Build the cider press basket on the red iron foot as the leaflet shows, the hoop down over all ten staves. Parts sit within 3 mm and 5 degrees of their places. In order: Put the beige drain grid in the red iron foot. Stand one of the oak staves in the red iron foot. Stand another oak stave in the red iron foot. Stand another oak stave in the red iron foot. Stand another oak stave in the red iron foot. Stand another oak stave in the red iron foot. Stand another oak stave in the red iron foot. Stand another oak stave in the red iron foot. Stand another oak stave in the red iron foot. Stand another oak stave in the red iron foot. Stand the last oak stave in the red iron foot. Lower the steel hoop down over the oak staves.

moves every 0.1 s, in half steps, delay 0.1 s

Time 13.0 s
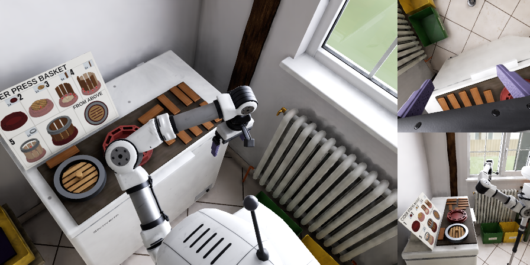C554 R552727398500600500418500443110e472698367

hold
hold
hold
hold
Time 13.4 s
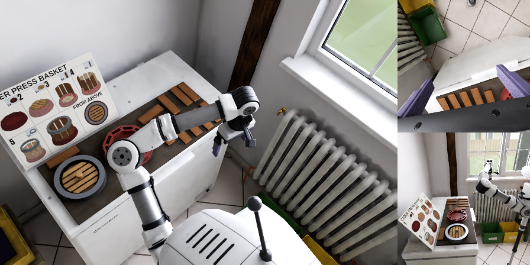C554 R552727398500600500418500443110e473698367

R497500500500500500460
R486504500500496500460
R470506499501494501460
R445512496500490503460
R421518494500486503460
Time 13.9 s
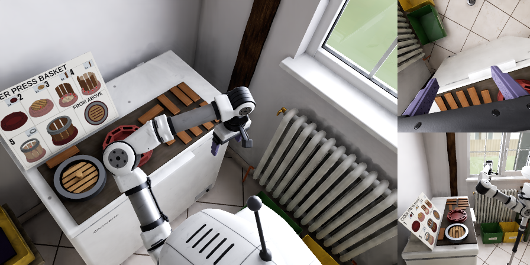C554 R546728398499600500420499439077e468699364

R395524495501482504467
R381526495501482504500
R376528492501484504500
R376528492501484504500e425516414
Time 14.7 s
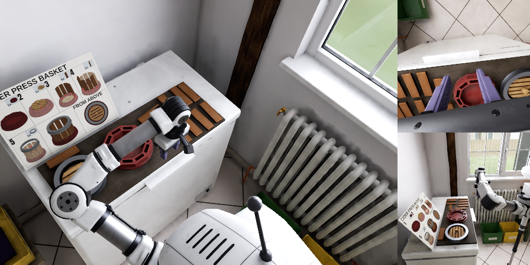C554 R496740395494600502437498422044e438707332

R376530492501484504500e466516415
R374530493503484503500e469530427
R374534493503486503500e480510424
R377534493503486503500e487500425
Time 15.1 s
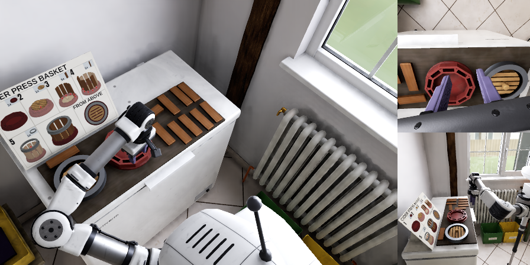C554 R469747393492600503446498416044e432711314

R378532492501484504500e489510438
R377536493503484503500e487526451
R377540493504484504500
R383542493504484504500
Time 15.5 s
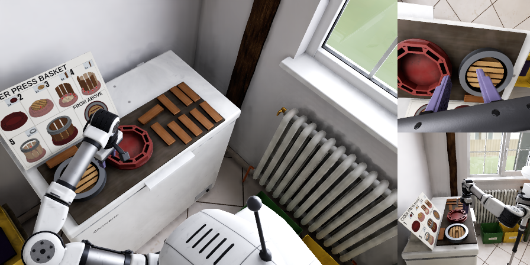C554 R444754392490599504456499410044e430715303

R398542495503484506500
R417540496501486504500
R441532497503488503500
R462522499503492503500
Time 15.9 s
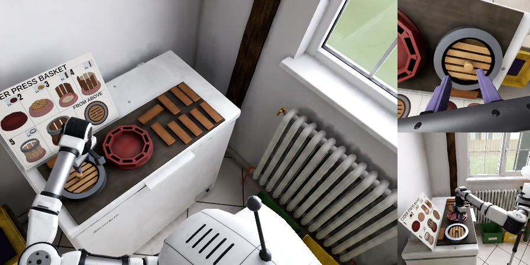C554 R425763390488599504465500406044e428720299

R483512500501496501500
hold
hold
hold
hold
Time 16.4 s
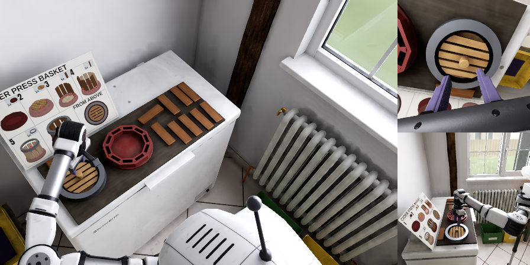C554 R423764390487599505467500406044e428720298

hold
hold
R503498500
hold
R500500500
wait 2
R500508500
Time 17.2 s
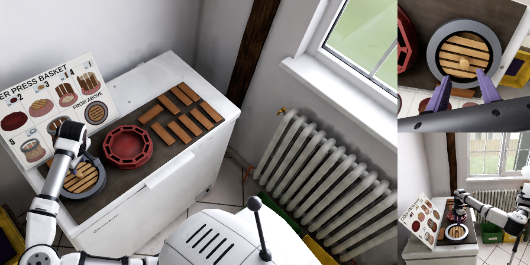C554 R423764390487599505467500406044e428720298

R497518500
R494534500
R493544501
R493552501
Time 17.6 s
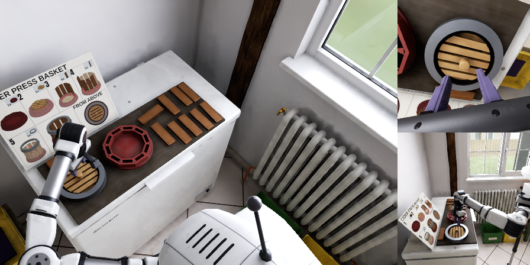C554 R423769391487599505467500406044e427723298

R494552500
R496548499
R497540500
R497530500
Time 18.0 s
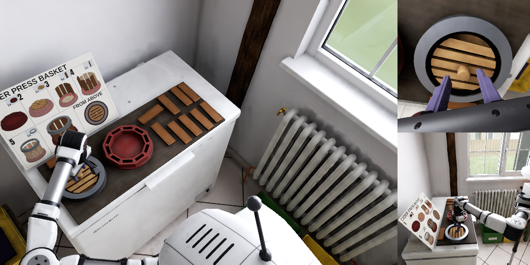C554 R422779391487599505467500406044e427728298

R500518500500500500466
R500510500
hold
hold
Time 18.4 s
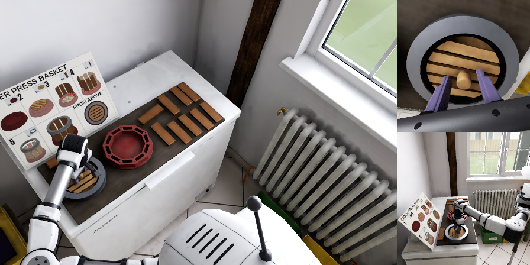C554 R422783391487599505467500406036e426729298

hold
hold
R500498500
R500492500
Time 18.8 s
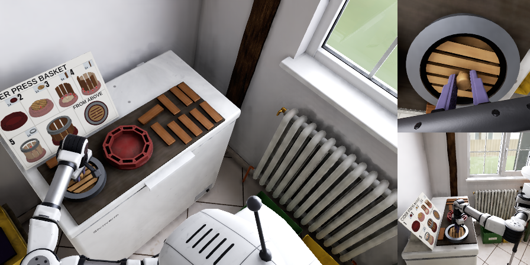C554 R422783391487599504467500406022e426729298

R500482500
R501468501
R506458503
R518452516
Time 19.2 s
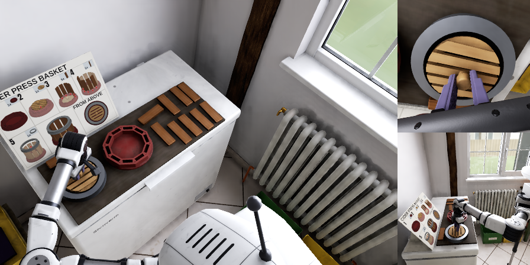C554 R422777391487599505467500406022e427726298

R533452530
R551462548
R565474562
R578488575
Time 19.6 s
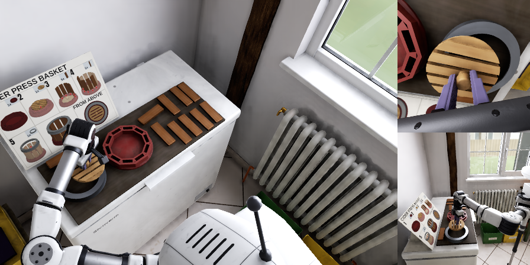C554 R432769400487599504467500406022e428721308

R586498580
R589506583
R588508582e524506592
R577510571
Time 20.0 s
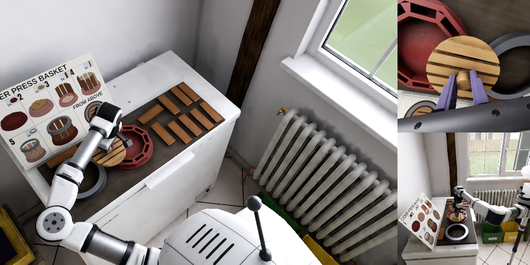C554 R450770417487599504467500406022e433720328

R562512559
R544510544
R530508527
R514504511
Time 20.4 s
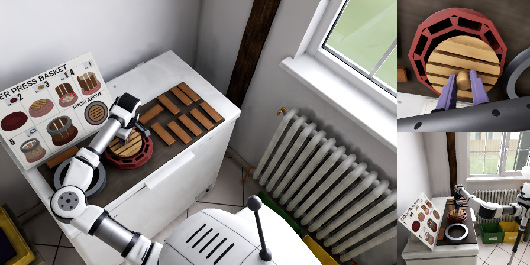C554 R460772427487599504467500406022e437721339

hold
hold
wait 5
R499506499
R497512500
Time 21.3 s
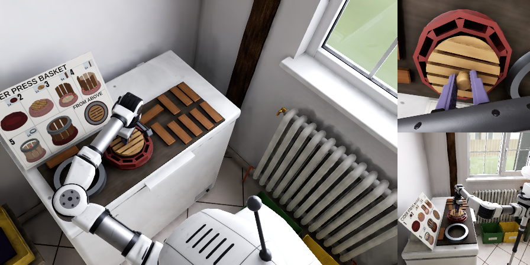C554 R461772427487599504467500406022e437722340

R497516500
R500518500
R500524500
R500528500
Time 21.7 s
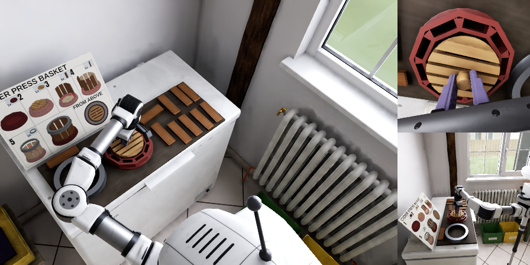C554 R461776427487599504467500406022e437724340

R500526500
R500520500
R500510500
hold
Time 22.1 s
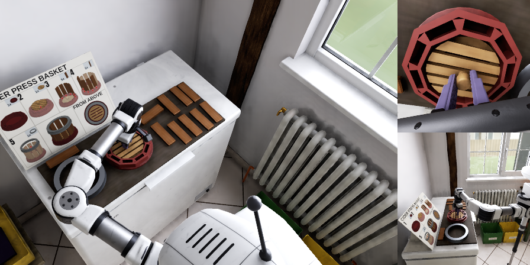C554 R460781427487599504467500406022e436726340

R500500500
hold
R500500500500500500521
hold
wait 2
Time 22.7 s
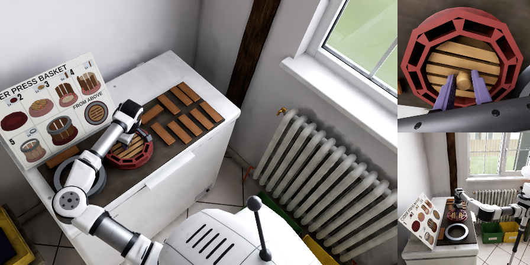C554 R460781427487599504467500406042e436726340

hold
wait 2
R500492500
R501482501
R504468501504490501500
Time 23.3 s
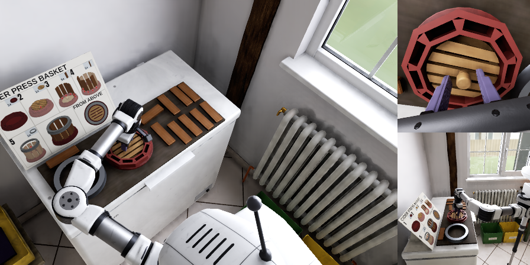C554 R461779427487599504467500406043e437725340

R508462503511478503506
R517464506518458504500
R528470508528438506500
R542482511538420504500e503484497
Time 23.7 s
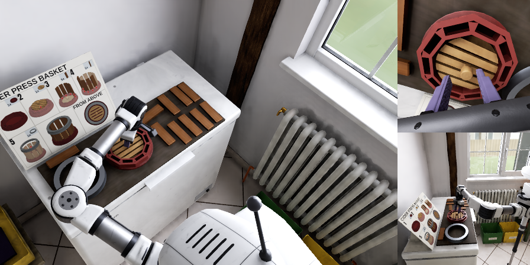C554 R464772428481597513495512401043e437720339

R554494511547408501500e506490506
R562502514554406497500e510498518
R565506514555408493500
R568508514561410487500
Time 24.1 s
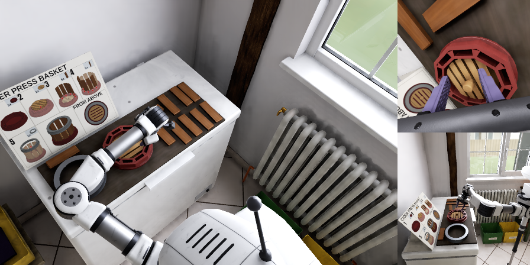C554 R476772431468590531555544429049e439719342

R569510515565410483500
R569512515568414477500e524534552
R569514515571418474500
R566516513575422470500
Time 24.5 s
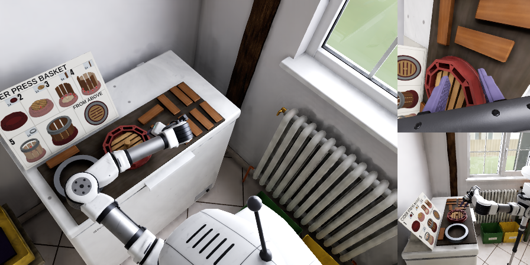C554 R491774434455576547586551500049e444725353

R561516513578426467500
R551516511572436467500e540524551
R542516508564446470500e548472545
R527510504549462479500e540456531
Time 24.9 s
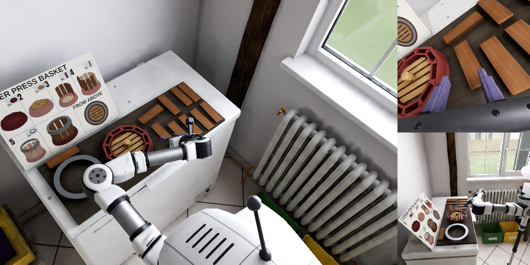C554 R502777436445560559580515558049e453729364

R514508503532476484500e527468518
R504504501517488491500e516486510
hold
R500500500
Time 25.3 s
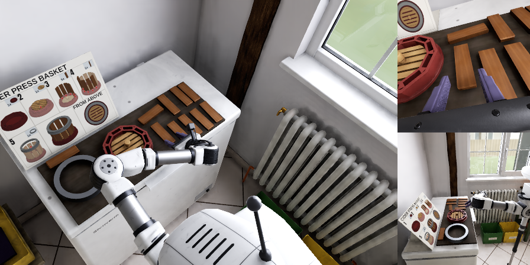C554 R504778437442554562573500568049e457725366

hold
hold
R497508503e504494501
R494516506e503488500
R492524509e508484503
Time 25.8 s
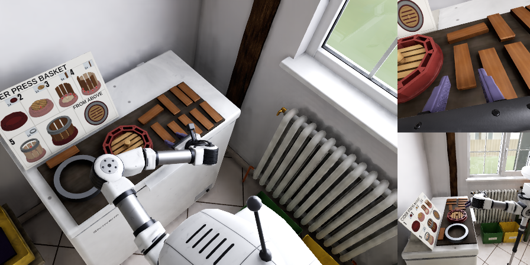C554 R503780437443554562573500568049e457723366

R492532509499500499500e506494503
R494528506e504504504
R497518503499500499476
R499508501
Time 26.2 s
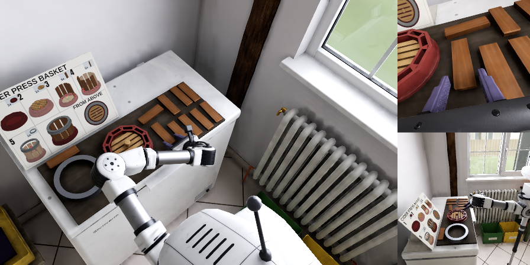C554 R502785439443555561573500568049e458723367

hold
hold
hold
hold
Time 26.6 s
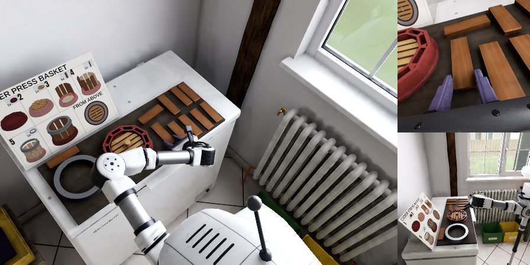C554 R502786439443555561573500568037e458723367

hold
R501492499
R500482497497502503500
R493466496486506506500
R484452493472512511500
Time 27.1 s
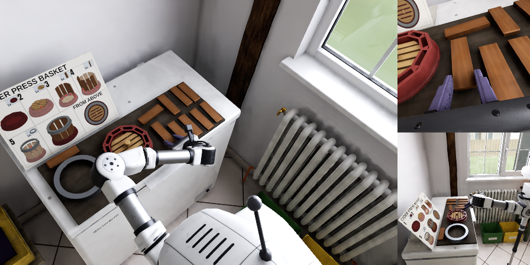C554 R502782438443556560574504567037e458721366

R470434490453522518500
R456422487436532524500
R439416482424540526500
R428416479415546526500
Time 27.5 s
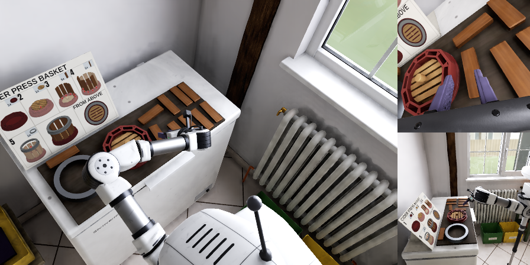C554 R493767435444570545582541540025e455705356

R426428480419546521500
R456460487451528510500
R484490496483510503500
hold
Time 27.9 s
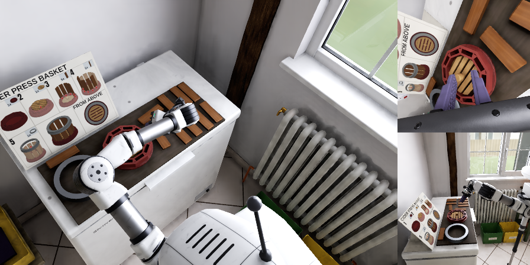C554 R483757433445579529583556504025e454698350

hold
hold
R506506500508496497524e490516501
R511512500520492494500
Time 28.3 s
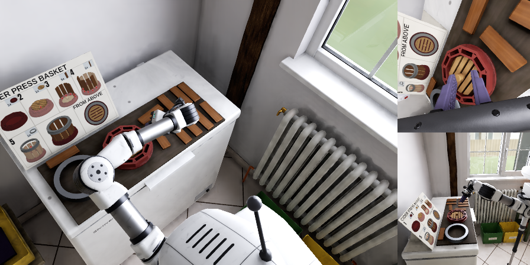C554 R483758433445578530583556506025e453699350

R521524499534486489500
R534536497548482483500
R544554496562476477500e479546504
R549564496569474473500e477564514
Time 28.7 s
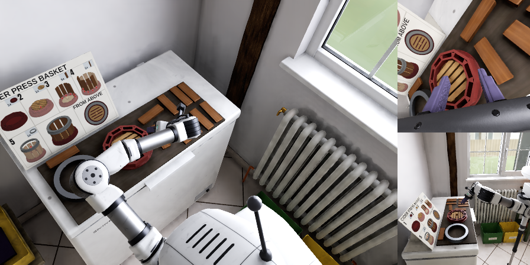C554 R490765432449571548586540533049e450706350

R549562496565478472500
R542554494557482474500
R528540497541486479500
R517528500527492484500
